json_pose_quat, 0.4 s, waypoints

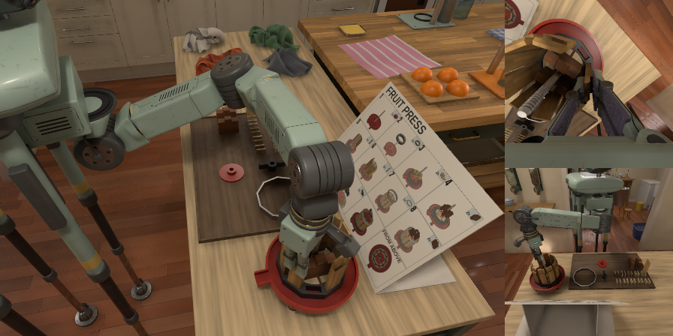R 510 -461 147, 0 0 -100, -90 -43 0, 11. Base. Camera 301 -699 702, 30 64 -71, 91 -42 0
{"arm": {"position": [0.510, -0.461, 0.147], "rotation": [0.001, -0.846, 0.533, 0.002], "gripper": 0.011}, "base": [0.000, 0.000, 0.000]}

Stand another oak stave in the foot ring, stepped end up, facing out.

{"arm": {"position": [0.510, -0.460, 0.142], "rotation": [0.001, -0.846, 0.533, 0.005], "gripper": 0.000}}
